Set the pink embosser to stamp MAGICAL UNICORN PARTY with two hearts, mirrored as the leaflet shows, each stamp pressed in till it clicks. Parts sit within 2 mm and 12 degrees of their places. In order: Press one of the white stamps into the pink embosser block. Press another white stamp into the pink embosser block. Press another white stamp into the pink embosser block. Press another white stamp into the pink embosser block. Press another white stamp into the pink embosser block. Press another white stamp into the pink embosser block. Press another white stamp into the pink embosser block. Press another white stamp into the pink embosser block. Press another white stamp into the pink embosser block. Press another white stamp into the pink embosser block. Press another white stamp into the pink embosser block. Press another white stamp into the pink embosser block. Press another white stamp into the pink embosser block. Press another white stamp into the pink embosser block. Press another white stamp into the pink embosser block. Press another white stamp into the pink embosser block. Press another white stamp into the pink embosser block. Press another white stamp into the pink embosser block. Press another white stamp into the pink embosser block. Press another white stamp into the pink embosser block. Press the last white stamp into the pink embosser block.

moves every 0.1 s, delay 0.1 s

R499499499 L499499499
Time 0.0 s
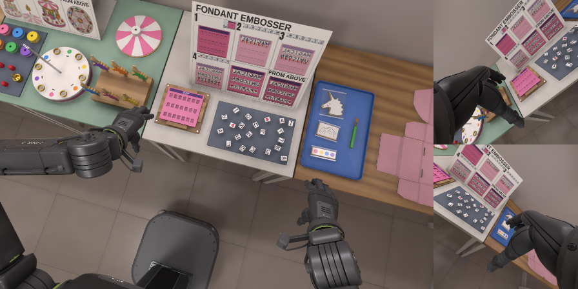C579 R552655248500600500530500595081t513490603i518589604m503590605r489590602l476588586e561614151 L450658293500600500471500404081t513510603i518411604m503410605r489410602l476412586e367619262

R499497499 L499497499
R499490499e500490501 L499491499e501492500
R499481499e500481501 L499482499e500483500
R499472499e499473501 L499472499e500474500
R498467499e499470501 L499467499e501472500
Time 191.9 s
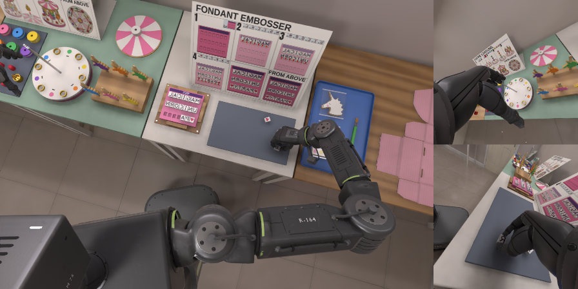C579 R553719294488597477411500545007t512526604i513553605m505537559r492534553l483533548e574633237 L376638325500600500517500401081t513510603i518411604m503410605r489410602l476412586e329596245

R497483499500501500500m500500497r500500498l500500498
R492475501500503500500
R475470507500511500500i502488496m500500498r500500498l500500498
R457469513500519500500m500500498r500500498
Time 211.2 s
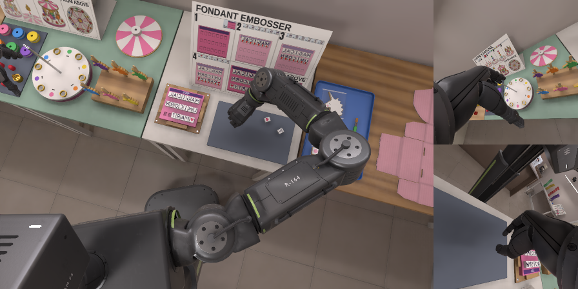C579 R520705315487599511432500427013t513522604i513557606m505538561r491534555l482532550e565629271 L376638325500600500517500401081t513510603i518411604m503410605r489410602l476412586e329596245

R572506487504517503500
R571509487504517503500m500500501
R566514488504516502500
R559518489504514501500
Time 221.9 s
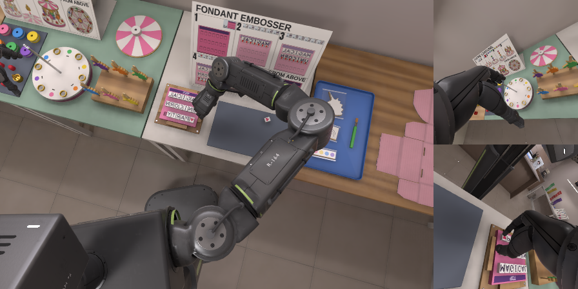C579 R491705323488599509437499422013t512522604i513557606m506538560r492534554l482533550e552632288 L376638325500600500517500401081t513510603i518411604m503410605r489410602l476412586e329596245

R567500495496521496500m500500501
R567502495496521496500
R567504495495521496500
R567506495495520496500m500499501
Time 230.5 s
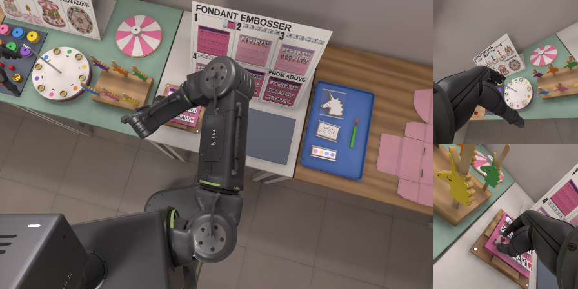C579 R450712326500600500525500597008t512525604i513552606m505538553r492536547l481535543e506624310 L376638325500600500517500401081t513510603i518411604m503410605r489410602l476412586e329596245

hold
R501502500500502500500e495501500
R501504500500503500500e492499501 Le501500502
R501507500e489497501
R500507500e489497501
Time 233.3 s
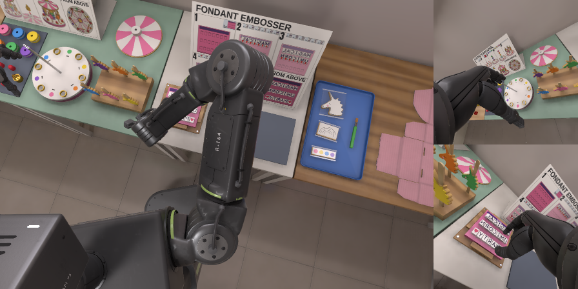C579 R461693315499600500527500596018t513518604i513561606m505536562r492533554l482533549e511600304 L376638325500600500517500401081t513510603i518411604m503410605r489410602l476412586e329596245

R512492485l501500501
hold
hold
hold
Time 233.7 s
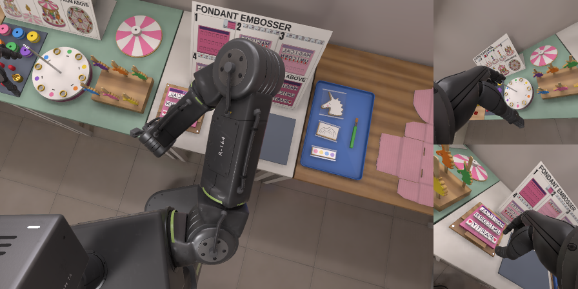C579 R467689309500600500527500596019t513518604i513561606m505537562r492533556l482533550e513594301 L376638325500600500517500401081t513510603i518411604m503410605r489410602l476412586e329596245

hold
hold
hold
hold
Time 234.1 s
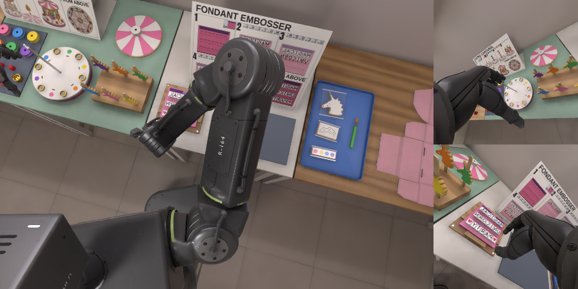C579 R467689309500600500527500596019t513518604i513561606m505537562r492533556l483533550e513594301 L376638325500600500517500401081t513510603i518411604m503410605r489410602l476412586e329596245

hold
hold
hold
hold
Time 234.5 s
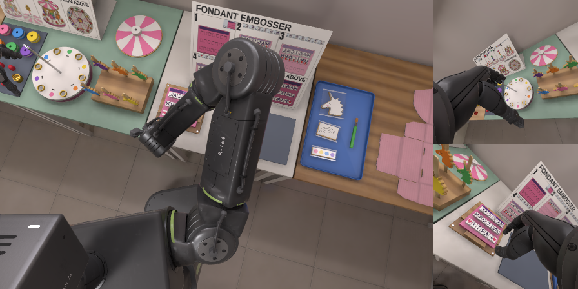C579 R467689309500600500527500596019t513518604i513561606m505537562r492533556l483533550e513594301 L376638325500600500517500401081t513510603i518411604m503410605r489410602l476412586e329596245

done
